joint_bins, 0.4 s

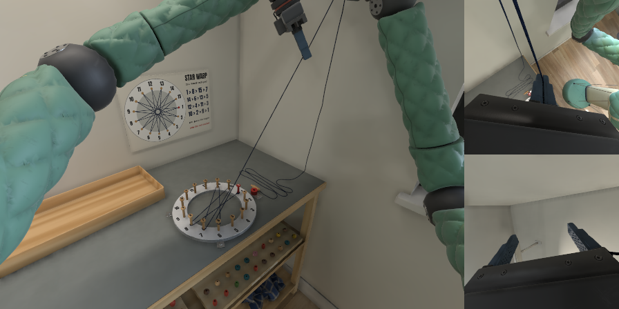R joints 70 38 -17 101 34 -29 -66, 869 -365 741, 77 27 58, 54 19 -82, 100. L joints 107 2 -72 63 115 -89 146, 799 -281 505, -11 -49 -87, -97 23 0, 1. Torso joints 563. Base. Head -6 28. Camera 156 -14 550, 88 -9 -47, -10 -100 0

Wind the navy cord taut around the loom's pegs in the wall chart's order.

128 126 128 127 125 125 129 231 127 140 131 128 126 122 128 0 128 128 128 128 128 128
